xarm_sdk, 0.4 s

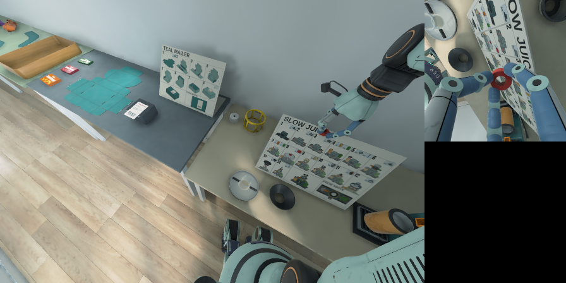R 417 -85 1072, -4 8 -100, 40 -91 -9, 22, tips 0 -12 146, 22 9 153, -19 9 150. Base. Camera 42 226 1462, 52 12 -85, 23 -97 0
arm.set_servo_cartesian([417.0, -84.6, 1071.9, -174.9, 0.1, 23.8])
arm.set_gripper_position(133)
arm.move_thumb(0.0, -11.8, 146.4)
arm.move_index(22.4, 9.4, 152.9)
arm.move_middle(-19.1, 9.3, 150.4)
base.move(0.0, 0.0, 0.0)

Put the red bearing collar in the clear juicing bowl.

arm.set_servo_cartesian([373.9, -175.7, 1071.4, -175.5, -0.1, 12.6])
arm.set_gripper_position(44)
arm.move_thumb(0.0, -12.2, 146.3)
arm.move_index(14.6, 8.3, 150.3)
arm.move_middle(-11.6, 8.5, 148.2)
base.move(-0.1, -0.1, 0.0)
